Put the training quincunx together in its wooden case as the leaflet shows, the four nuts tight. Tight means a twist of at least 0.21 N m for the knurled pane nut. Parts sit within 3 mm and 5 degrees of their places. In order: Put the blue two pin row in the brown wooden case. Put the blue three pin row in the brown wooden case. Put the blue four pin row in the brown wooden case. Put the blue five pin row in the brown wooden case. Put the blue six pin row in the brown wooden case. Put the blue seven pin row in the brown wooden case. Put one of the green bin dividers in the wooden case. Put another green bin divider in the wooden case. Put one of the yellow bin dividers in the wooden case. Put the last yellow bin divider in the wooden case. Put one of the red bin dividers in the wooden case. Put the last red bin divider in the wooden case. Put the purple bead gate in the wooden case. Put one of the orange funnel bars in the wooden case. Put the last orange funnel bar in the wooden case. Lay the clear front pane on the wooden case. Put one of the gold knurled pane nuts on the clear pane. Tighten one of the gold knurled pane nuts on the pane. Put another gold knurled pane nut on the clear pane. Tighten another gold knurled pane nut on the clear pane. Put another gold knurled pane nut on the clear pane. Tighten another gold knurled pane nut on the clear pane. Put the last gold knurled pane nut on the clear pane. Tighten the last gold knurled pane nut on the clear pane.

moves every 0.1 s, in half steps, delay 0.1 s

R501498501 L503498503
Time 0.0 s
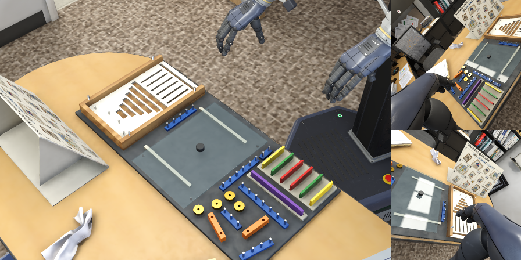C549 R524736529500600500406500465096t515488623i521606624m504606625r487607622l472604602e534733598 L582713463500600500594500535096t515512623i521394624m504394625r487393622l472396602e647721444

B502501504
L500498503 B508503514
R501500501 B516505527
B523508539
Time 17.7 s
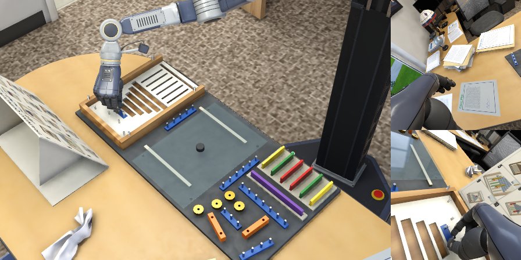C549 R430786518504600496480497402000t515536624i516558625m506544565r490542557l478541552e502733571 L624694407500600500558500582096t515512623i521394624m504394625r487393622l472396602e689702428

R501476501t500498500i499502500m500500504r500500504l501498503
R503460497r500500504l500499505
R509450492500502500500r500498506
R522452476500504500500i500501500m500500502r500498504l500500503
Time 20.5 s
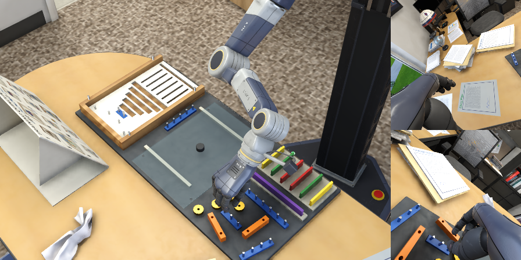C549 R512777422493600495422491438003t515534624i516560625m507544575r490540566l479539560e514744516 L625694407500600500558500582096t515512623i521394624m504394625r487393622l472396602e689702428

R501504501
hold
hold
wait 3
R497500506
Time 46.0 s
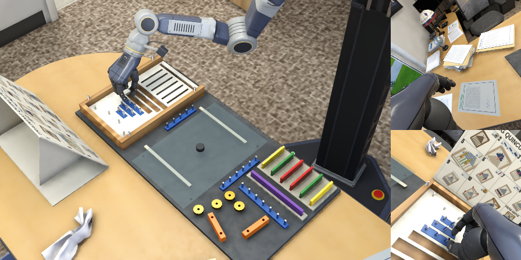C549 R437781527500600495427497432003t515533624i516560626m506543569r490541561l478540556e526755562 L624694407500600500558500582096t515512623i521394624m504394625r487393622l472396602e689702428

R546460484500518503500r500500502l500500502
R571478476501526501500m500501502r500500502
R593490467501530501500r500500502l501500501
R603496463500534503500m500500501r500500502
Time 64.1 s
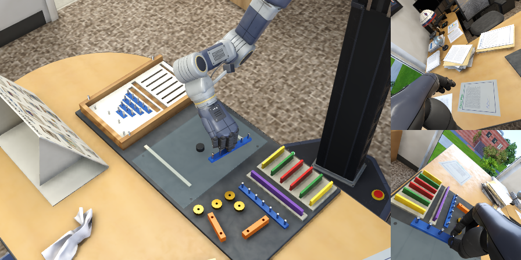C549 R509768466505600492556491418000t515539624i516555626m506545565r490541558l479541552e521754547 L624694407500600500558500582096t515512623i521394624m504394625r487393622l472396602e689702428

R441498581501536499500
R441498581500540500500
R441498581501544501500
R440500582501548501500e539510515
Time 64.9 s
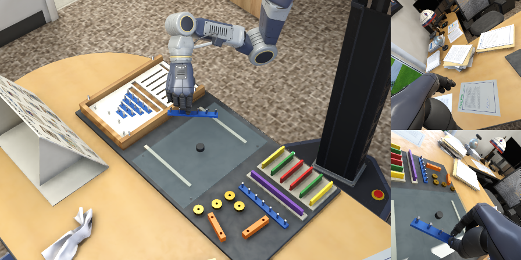C549 R483768501500600491492491401000t515539624i516555626m506545565r490541558l479541552e540760556 L624694407500600500558500582096t515512623i521394624m504394625r487393622l472396602e689702428

R443500579500550500500
R446502574500546500500
R452504565501544501500
R462510553501542501500
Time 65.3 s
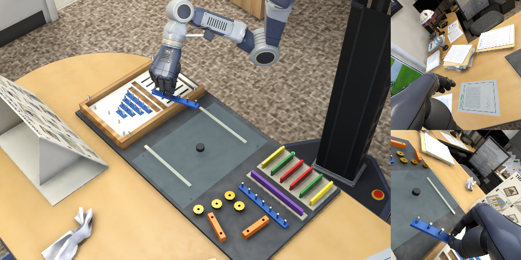C549 R471768516497600491460491409000t515539624i516555626m506545565r490541558l479541552e543761556 L624694407500600500558500582096t515512623i521394624m504394625r487393622l472396602e689702428

R471514539500538500500
R480516528500532500500
R488516520501528501500
R496514510501522501500
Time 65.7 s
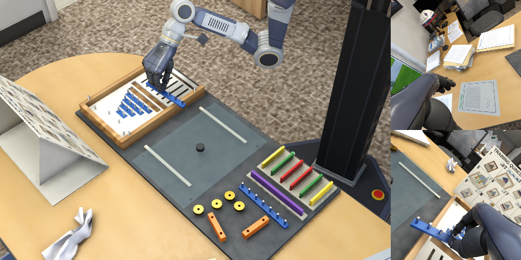C549 R464772526495600493433491426000t515539624i516555626m506545565r490541558l479541552e546762554 L624694407500600500558500582096t515512623i521394624m504394625r487393622l472396602e689702428

R498512504500514500500
R501506501500506500500
R501502501
hold
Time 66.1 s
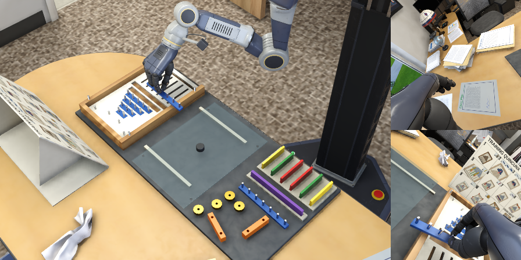C549 R463774526494600494427491432000t515539624i516555626m506545565r490541558l479541552e550762551 L624694407500600500558500582096t515512623i521394624m504394625r487393622l472396602e689702428

hold
hold
R496500504499502501500
R490500507496502504500
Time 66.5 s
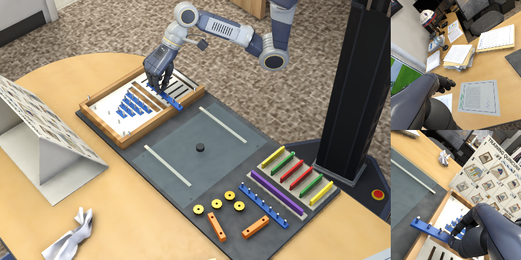C549 R463774526494600494427491432000t515539624i516555626m506545565r490541558l479541552e550762551 L624694407500600500558500582096t515512623i521394624m504394625r487393622l472396602e689702428

R484502512491500505500
R476504518486500508500
R464504523480502511500
R458504526478502512500
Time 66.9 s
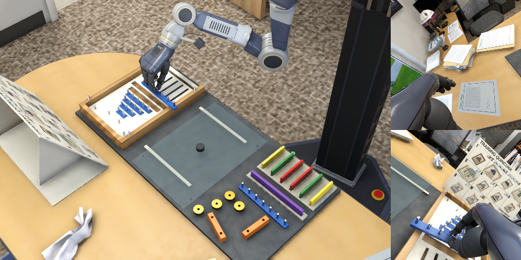C549 R459775528490599488427484434000t515539624i516555626m506545565r490541558l479541552e550762551 L624694407500600500558500582096t515512623i521394624m504394625r487393622l472396602e689702428

R457504527477502514500t501507498i501491497m500500499r500501500
R461506526477504514500
R471508522481504512500
R481510515486502508500
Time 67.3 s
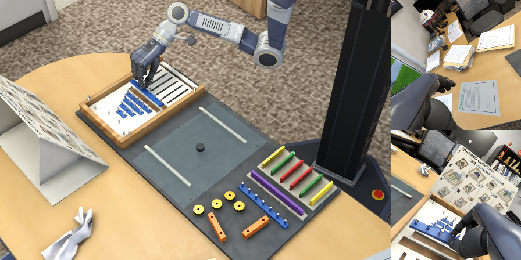C549 R450776533480594471428466439000t515539624i516555626m506545565r490542558l479541552e548762553 L624694407500600500558500582096t515512623i521394624m504394625r487393622l472396602e689703428

R487520510e496500493
R490530507497500503500
R494526503
R500518503
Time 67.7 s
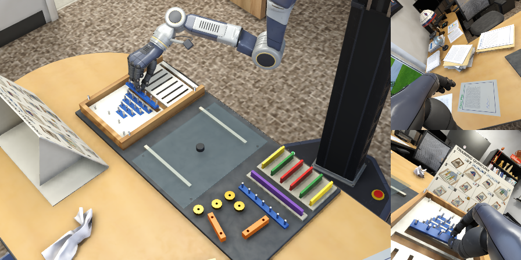C549 R446781535476591465429459443000t515539624i516555626m506545564r490542558l479541552e547762552 L624694407500600500558500582096t515512623i521394624m504394625r487393622l472396602e689702428

R503512500
R501508501
R501504501
R501504501
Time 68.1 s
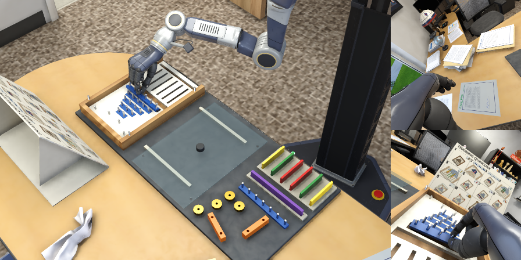C549 R446784535476590465429459442000t515539624i516555626m506545564r490542558l479541552e547762552 L624694407500600500558500582096t515512623i521394624m504394625r487393622l472396602e689702428

R503502500
R506502500499500499500
R506500503499500496500
R506500506500500494500
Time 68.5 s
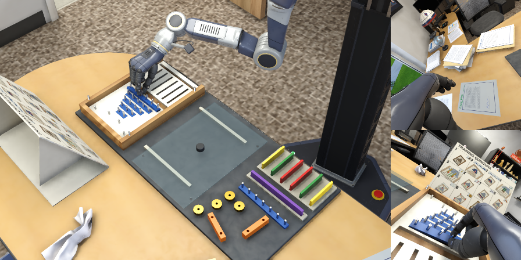C549 R447785535477591465429459443000t515539624i516555626m506545564r490542558l479541552e548762552 L624694407500600500558500582096t515512623i521394624m504394625r487393622l472396602e689702428

R504500504504500493500
R501498501509500489500
R499496499515500483500
R496498496517500481500
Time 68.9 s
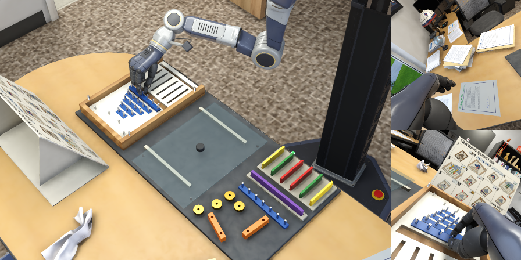C549 R447785536482593468427465441000t515539624i516555626m506545564r490542558l479541552e546762553 L624694407500600500558500582096t515512623i521394624m504394625r487393622l472396602e689702428

R494498494519500479500
R494500494519500479500
R496500496517500481500
R497500497514500486500
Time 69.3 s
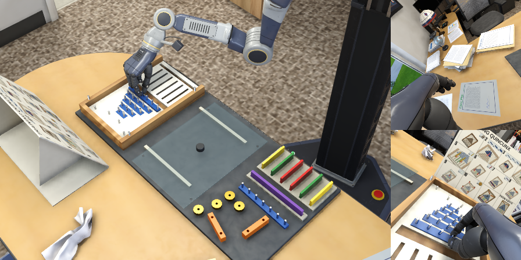C549 R446785535498599483423488438000t515539624i516555626m506545564r490542558l479541552e539760556 L624694407500600500558500582096t515512623i521394624m504394625r487393622l472396602e689702428

R499502499509500492500t502508498
R497504500
R499504501499500501500
R500504503497500503500
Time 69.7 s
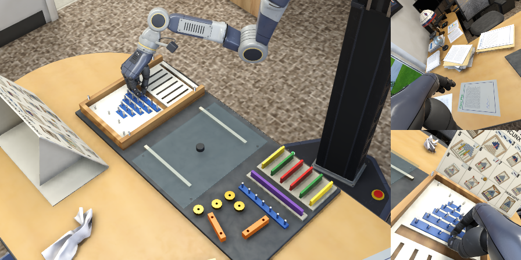C549 R446786534504599489422496437000t515538625i516555626m506545564r490542558l479541552e535759557 L624694407500600500558500582096t515512623i521394624m504394625r487393622l472396602e689703428

R501502501497500503500
R501500501
hold
hold
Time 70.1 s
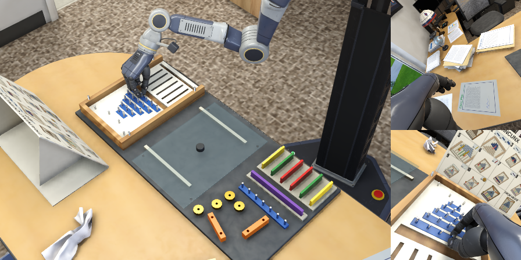C549 R446786535502599487422494437000t515538625i516555626m506545564r490542558l479541552e536759557 L624694407500600500558500582096t515512623i521394624m504394625r487393622l472396602e689702428

hold
hold
R501500501
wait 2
Rt501504499i501496499
Rt500499500i500499500
R501498501t500498500i500501500
R500496500t500497500i500502500
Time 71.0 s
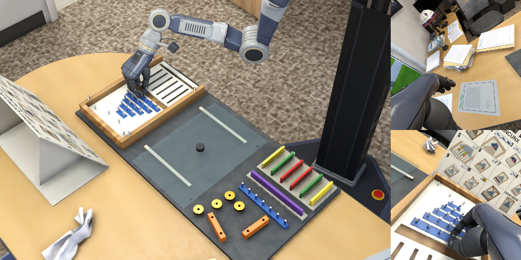C549 R446786535502599487422494437000t515538625i516555626m506545564r490542558l479541552e536759557 L624694407500600500558500582096t515512623i521394624m504394625r487393622l472396602e689702428

Rt500496500i499504500
R501494501i499504500
R501486501m500499503r500500502l500499502
R501476501m500499505r500500504l500500503
